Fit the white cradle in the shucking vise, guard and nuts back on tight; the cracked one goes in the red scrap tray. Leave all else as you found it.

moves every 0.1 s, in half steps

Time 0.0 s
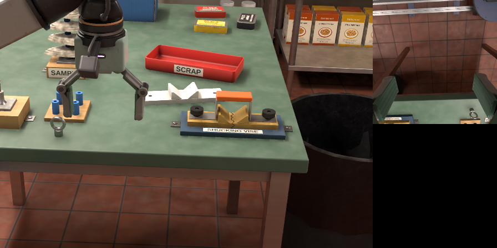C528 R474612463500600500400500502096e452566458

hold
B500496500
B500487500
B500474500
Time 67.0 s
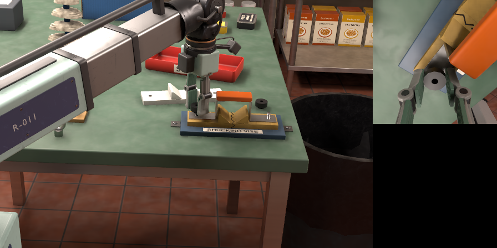C528 R513652558500600500561500421029e497599539

R494460502500502500500
R468450512500510500500
R435456526500518500500
R406474538500526500500
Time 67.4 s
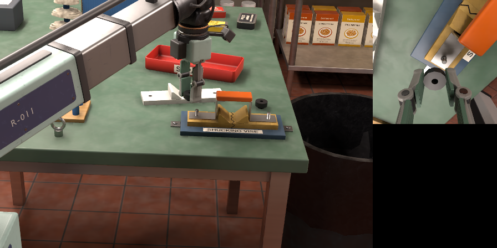C528 R507645561500600500556500417029e494593540

R391494543500528500500
R395526542500530500500
R407554537500530500500
R435574526501528501500
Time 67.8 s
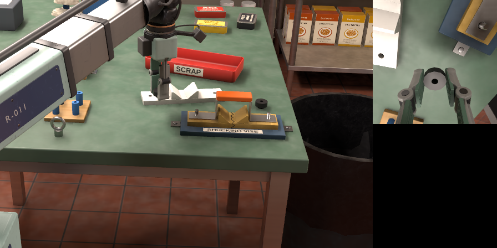C528 R490649567501600500542499409029e479595546

R461578516501524501500
R483566507501518501500
R493550504500512500500
R499530501
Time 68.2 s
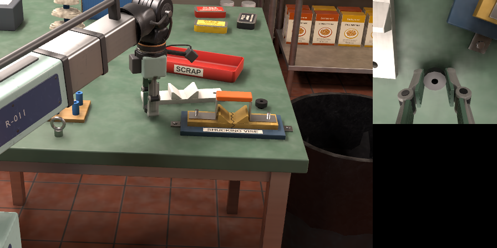C528 R487660569500600500532500405029e475605547

hold
hold
hold
R500502500500500500517
hold
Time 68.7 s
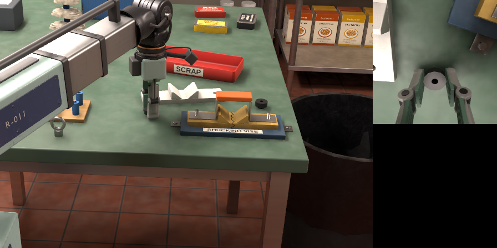C528 R487661569500600500532500405029e474606547

hold
hold
R500486500500502500500
R500462500500506500500
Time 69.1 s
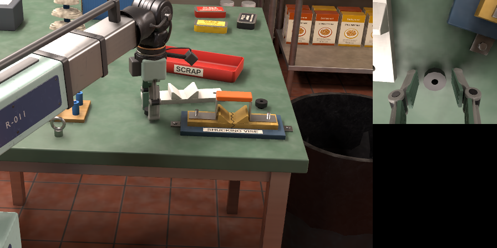C528 R487661569500600500531500405046e474606547

R506432498500510500500
R517406495500514500500
R537396491500516500500
R562400485500518500500
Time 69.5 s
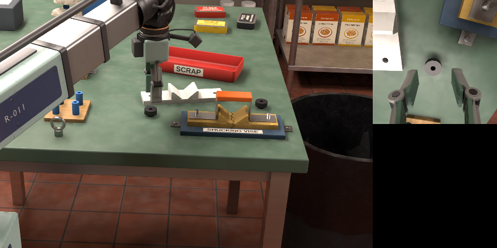C528 R489647568500600500525500403046e477595547

R586422480500520500500
R606446475500520500500
R619470472499520501500
R625486472500518500500
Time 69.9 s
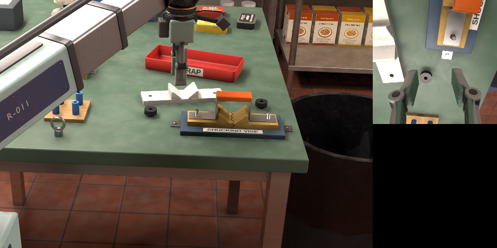C528 R505637564500600500514500401046e491585545

R628498470500518500500
R626506471500520500500
R613520474499518499500
R589540480499514499500
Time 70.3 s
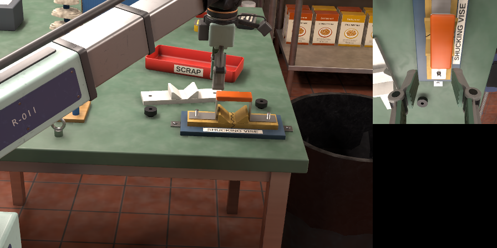C528 R526637560499600500503500400046e510585542

R557552487499510499500
R529552493
R510540496
R501524499
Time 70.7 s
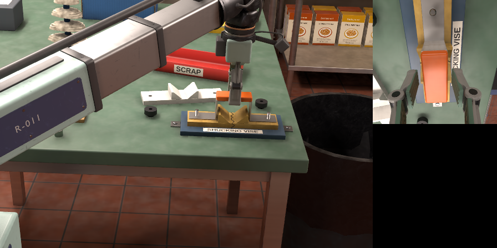C528 R533645558500600500498500400046e516592541

hold
hold
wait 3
R500500500500500500460
R500500500500500500460
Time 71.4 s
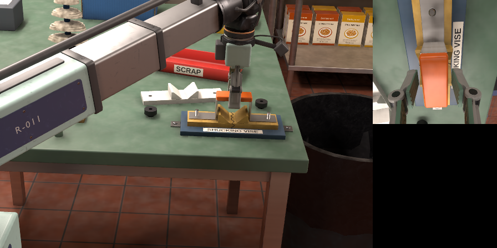C528 R533646558500600500498500400046e516593540

R500500500500500500460
hold
R500500500500500500469
hold
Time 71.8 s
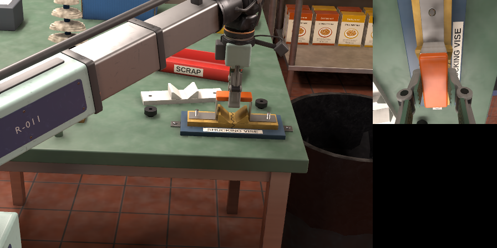C528 R533646558500600500498500400031e516593540

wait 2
R500478500
R494458500
R466444495
R433448487
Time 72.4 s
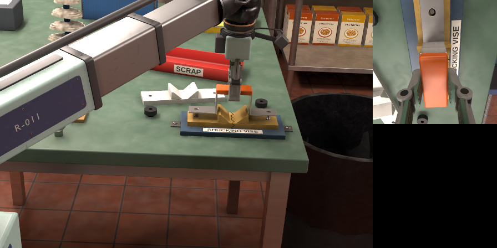C528 R532641558500600500498500400031e515589540

R396464480
R377478475
R364492473
R361496473
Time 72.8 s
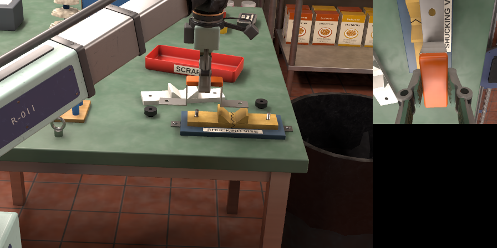C528 R513637554501600500498500400031e497585536

R361500473
R361506473
R366522475
R374540475
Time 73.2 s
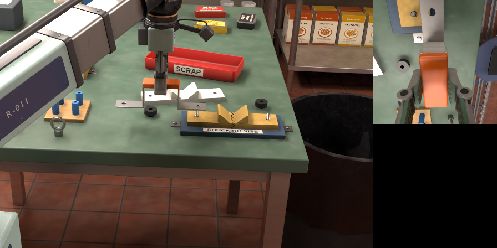C528 R490638550501600500498500400031e476587530

R402562480
R431576486
R464570492
R485554498
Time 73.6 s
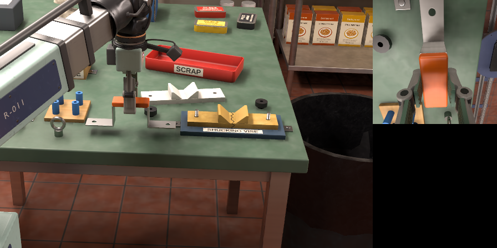C528 R477649547500600500498500400031e464597526

R494530500
R499514501
R500504500
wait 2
R500502500500500500538
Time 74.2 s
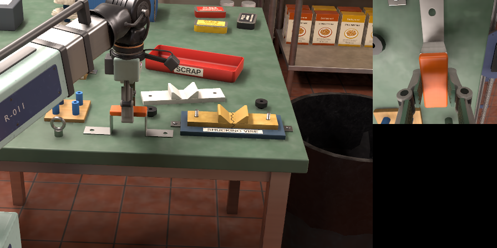C528 R476652547500600500498500400031e464600526

hold
hold
hold
hold
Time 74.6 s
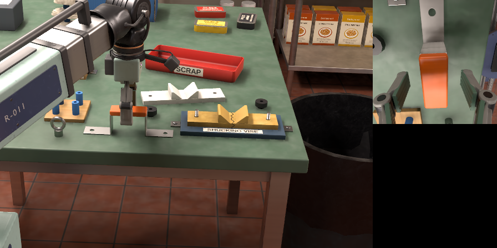C528 R476653547500600500498500400069e464600526

hold
R500486500
R500460500
R522442504
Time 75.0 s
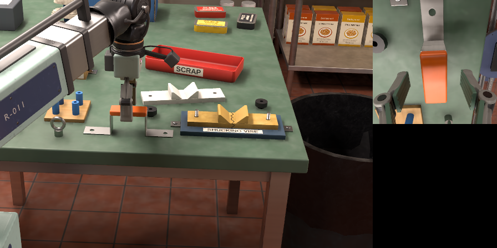C528 R476649547500600500498500400069e464598526

R560442511
R599458519
R623476525
R633488527
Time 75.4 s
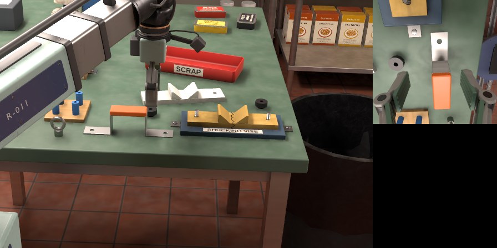C528 R492642550500600500498500400069e475591530

R636496527
R637500525
R637504525
R636510524
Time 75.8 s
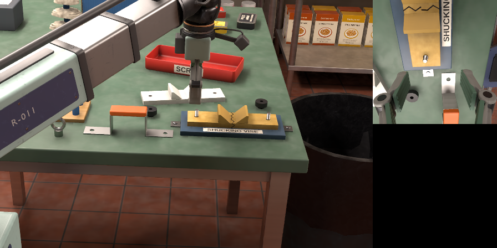C528 R514642554499600500498500400069e496590535

R633522524
R612544521
R578572516
R542582508
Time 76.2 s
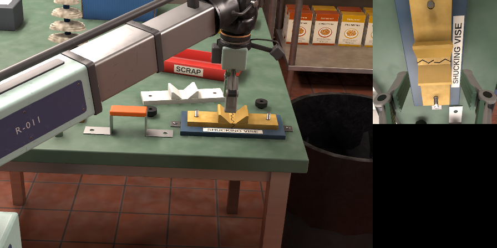C528 R532650558499600500498500400069e514595540

R517574504501500499500
R506552500
hold
hold
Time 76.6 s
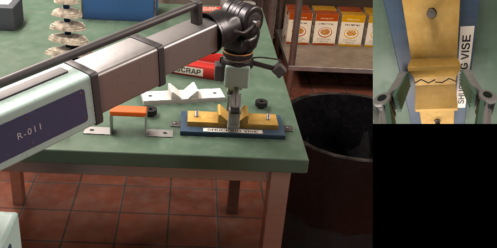C528 R533659558500600500498500400069e516604540

hold
hold
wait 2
R500500500500500500460
R500500500500500500460
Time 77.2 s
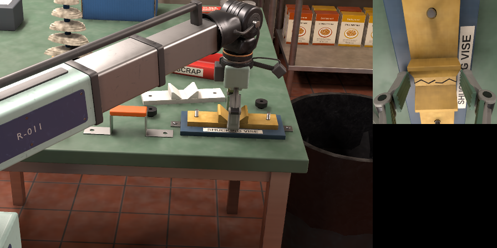C528 R533659558500600500498500400063e516604540

R500500500500500500460
R500500500500500500460
R500500500500500500490
R500500500500500500490
R500500500500500500490
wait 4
R500480500
